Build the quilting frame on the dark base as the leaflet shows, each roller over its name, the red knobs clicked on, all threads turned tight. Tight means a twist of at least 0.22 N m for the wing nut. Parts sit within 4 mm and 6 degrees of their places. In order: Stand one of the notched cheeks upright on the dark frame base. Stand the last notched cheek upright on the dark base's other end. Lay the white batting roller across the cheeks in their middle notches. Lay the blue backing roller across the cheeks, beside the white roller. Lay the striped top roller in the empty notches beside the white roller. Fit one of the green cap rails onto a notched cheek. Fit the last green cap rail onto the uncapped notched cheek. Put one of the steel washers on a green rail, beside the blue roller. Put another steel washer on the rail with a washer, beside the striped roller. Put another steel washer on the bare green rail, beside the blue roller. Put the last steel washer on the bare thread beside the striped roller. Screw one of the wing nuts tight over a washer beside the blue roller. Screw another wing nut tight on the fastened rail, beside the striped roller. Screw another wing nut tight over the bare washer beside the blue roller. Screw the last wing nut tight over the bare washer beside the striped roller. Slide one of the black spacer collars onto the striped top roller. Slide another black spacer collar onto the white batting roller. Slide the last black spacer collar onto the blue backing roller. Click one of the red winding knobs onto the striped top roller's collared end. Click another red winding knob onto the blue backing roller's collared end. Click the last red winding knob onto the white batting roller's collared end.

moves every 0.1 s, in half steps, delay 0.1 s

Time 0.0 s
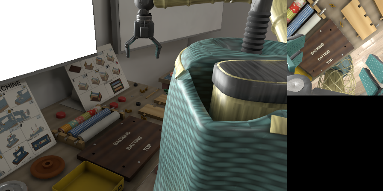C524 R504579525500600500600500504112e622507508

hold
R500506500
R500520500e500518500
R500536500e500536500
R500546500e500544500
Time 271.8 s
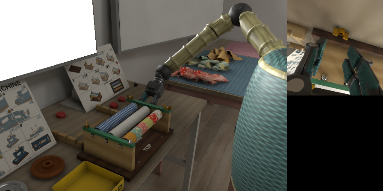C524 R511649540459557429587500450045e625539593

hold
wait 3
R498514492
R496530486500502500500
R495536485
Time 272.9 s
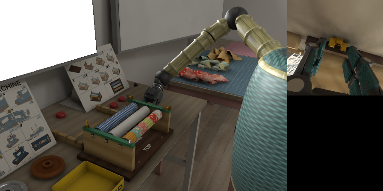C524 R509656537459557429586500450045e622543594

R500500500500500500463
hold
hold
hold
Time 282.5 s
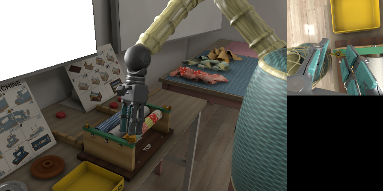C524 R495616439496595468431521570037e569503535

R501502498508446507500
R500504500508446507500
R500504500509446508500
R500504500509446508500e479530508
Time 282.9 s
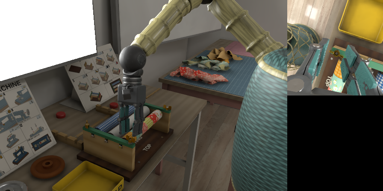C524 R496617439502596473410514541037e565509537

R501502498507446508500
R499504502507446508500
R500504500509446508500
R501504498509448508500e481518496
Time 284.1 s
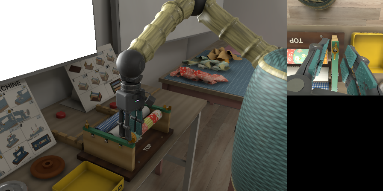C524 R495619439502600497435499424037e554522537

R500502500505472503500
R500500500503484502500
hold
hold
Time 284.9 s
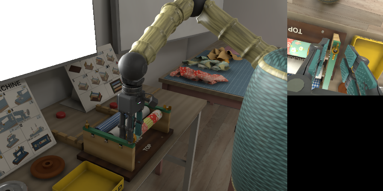C524 R496622439500600500445500417026e553523536

R501520498500504500482e494512503
R501512498
R500502500
hold
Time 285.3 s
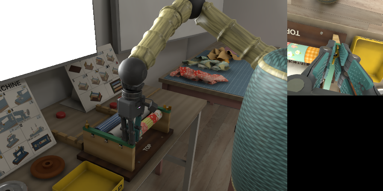C524 R496624439500600500443500418011e552524536

R500502500500508500500
R500502500500546500496
R500502500500586500500e512458475
R501502498500602500500
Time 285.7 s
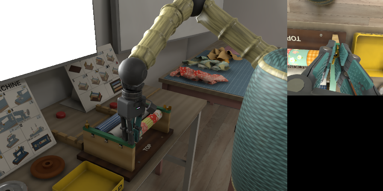C524 R496624439500600500419500441011e553519533

R501502498500606500500e517444459
R501502498500606500500
R501504498500606500500e519444448
R503504499500606500500
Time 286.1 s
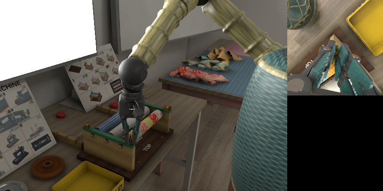C524 R496624439500600500402500518011e558507523

R503504499500606500500e522444439
R501504498500606500500
R501504498499606497500
R503504499499606497500e521452424
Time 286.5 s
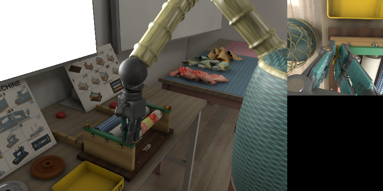C524 R495624439500600499446501584011e563495509

R503504499500606500500
R503504499502606501500e524458412
R503504499501590498531
R503504499501512498500
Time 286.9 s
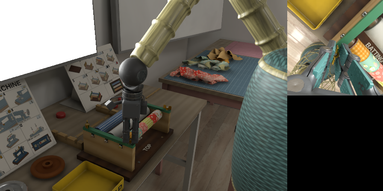C524 R496624439500600499519501598015e568486492

R501502498500426500500
R499500502500390500500e473544591
R499500502500382500500
R498498499500382500500
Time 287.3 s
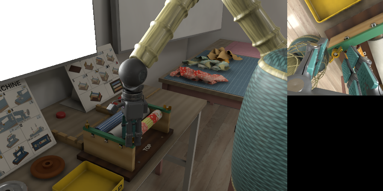C524 R496625439500600500451500587042e563494507

R498498499499384502500e474560580
R500500500499384502500e475564575
R500500500502384501500e475566567
R500500500502386501500
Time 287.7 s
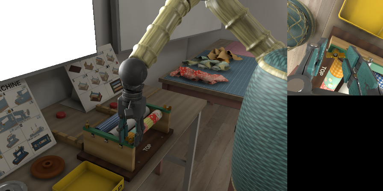C524 R496625439500600500401500516042e557508524

R500500500500388500500
R500500500500390500500e480560546
R500500500500394500500
R501502498500394500500e484556535
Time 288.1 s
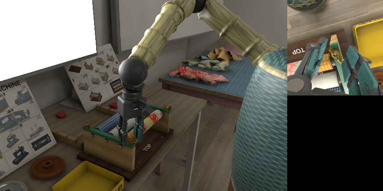C524 R496625439500600500422500437042e553521534

R501500498502394501500
R500500500500442500466
R500500500500528500500e502492497
R499500497500588500500
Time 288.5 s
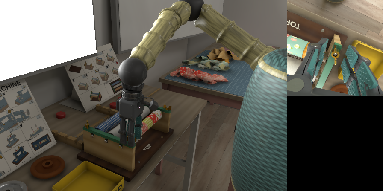C524 R496625439500600500448500415021e552526537

R501500498500606500500e515448467
R501500498500608500500
R500500500498610499500e517444459
R501500498500610500497
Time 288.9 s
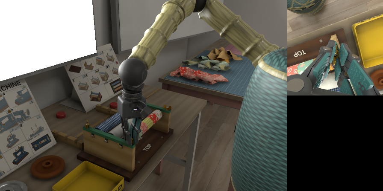C524 R496625439500600499402500480011e555514529

R501502498500612500497e520440447
R501502498500612500497
R503502499500614500497e521442436
R503502499500616500497
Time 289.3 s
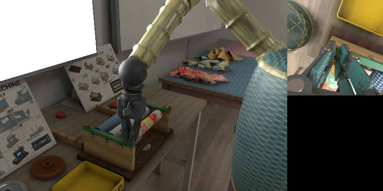C524 R496625439500600500421500561011e560501516

R503502499501616498497
R503502499501618498497e525448413
R503504499500618500497
R503504499500606500532
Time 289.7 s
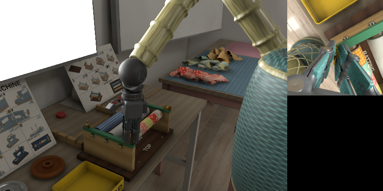C524 R496625439499600499499501600010e566489498

R501504498501526498500
R501502498501434498500e482526554
R498498503500392500500
R501498503499384502500e473554593
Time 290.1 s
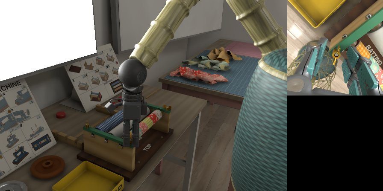C524 R496625439500600500474500597043e564492503

R502498497500382500500
R498500499502382501500e471562581
R497500501500386500500
R500500500500388500500
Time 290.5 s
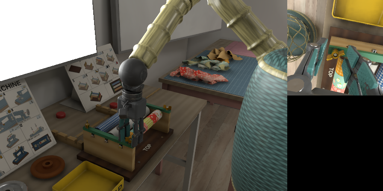C524 R496625439500600500409500540043e558505521

R501500498500388500500e480560558
R501500498500388500500
R500502500500390500500e482560547
R500500500499394502500
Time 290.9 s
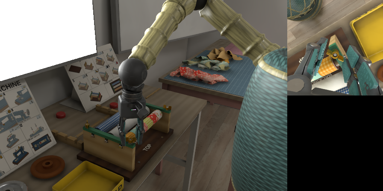C524 R496625439500600500409500458043e554518532

R500500500499394502500e486554536
R500500500502394501500e485554530
R500500500502428501466
R501500498500510500500
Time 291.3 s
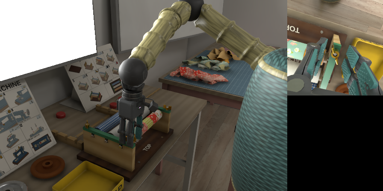C524 R496625439500600500459500409039e551528538

R501500498500580500500e509464477
R501500498500604500500
R500502500498608499496e515448467
R501502498498610499500
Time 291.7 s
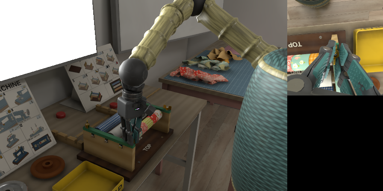C524 R496625439500600499410499456011e554518532

R501502498500610500500e517444455
R501502498501612498504
R501502498499612497500e519442444
R503502499500612500500e520440438
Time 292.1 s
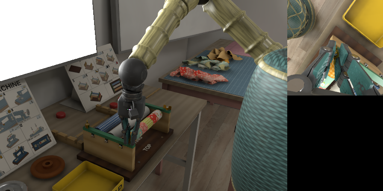C524 R496625439500600499408500539010e558506521

R503502499500616500500
R503504499501618498500e525442422
R501504498501616498500
R503504499500616500500
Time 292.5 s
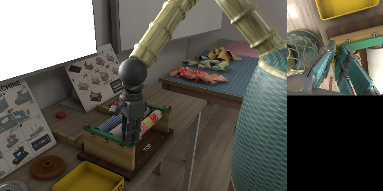C524 R495625439500600499472501596010e564493505

R503504499500616500500e524454407
R503504499501580498500
R503504499501534498500
hold
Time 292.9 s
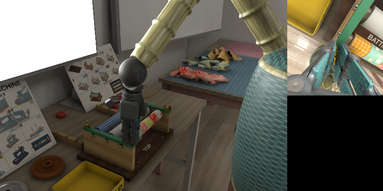C524 R495625439499600500531500595010e568486491

hold
R500500500500500500500
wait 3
R501502498500448500532
R501502498500398500500
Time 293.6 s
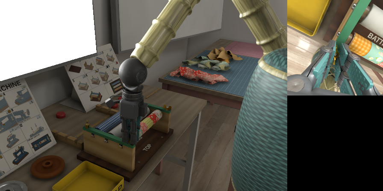C524 R495625439499600500526500596011e567487494

R502502501500382500500e470552596
R500500500500382500500
R501500498500384500500e471562585
R500500500502384501500
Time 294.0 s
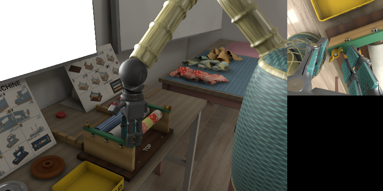C524 R496625439500600499442500581043e560499514

R500500500502386501500e476562569
R498498499500388500500
R498500499500388500500
R500500500500388500500e481560549
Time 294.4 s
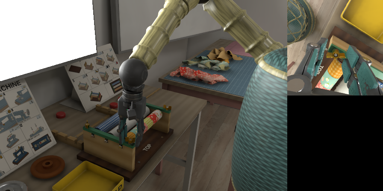C524 R496625439500600500400500507043e555512528

R501500498500392500500
R500500500500394500500e484558539
R500500500502394501500
R500500500502394501500e487552530
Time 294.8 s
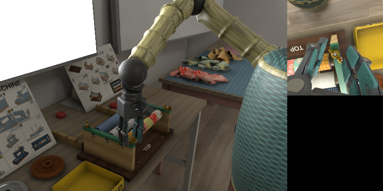C524 R496625439500600500428500431042e552525536

R500500500500434500466
R500502500498520499500
R501500498500584500500e510458478
R502498497500604500500
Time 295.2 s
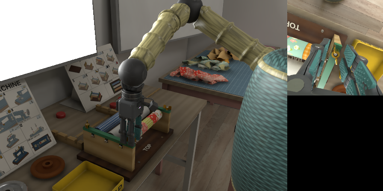C524 R496625439500600499441500419012e552525536

R500500500500608500496e515446467
R500500500500610500500
R501500498500612500500e517442455
R501500498500610500504
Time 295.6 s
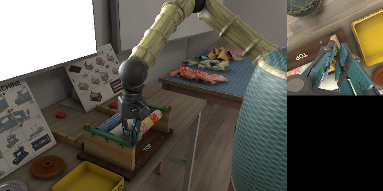C524 R496625439500600500401500489010e555513528

R501500498498612499500e521442445
R501502498500614500500
R503502499500614500500e521440431
R503502499500616500500
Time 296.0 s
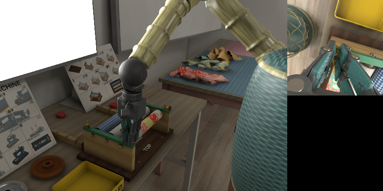C524 R496625439500600500427500568010e560499514

R503502499499618497500
R503502499501618498500e525452413
R503502499501610498532
R503502499500536500500
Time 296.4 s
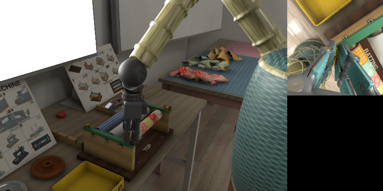C524 R495625439500600500507501600010e566488496

R501502498500442500500
R499500502500394500500e472546583
R499500502500382500500
R500500500502384501500e472560583
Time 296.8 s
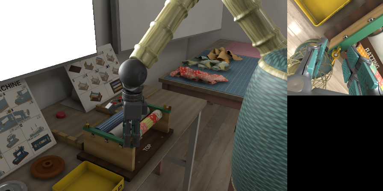C524 R496625439500600499465501594043e562496510

R499498497502384501500
R500500500500384500500e476564569
R500500500500388500500
R500500500500390500500e479562555
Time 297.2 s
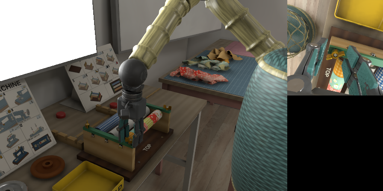C524 R496625439500600500405500532043e556510525

R498498499500388500500
R500500500500390500500e484558544
R500500500501392503500
R501500498501394503500e485554533
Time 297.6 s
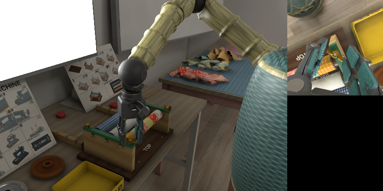C524 R496625439500600500413500450043e553522535

R500500500500394500500
R499502502500422500466e490540522
R500500500500502500500
R502500497500574500500e508466479
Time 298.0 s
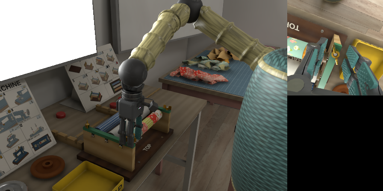C524 R496626439500600499458499409031e551529539

R502500497500604500500
R500500500498608499496e513446466
R501500498498608499500e514448464
R501500498501610498500e515446458
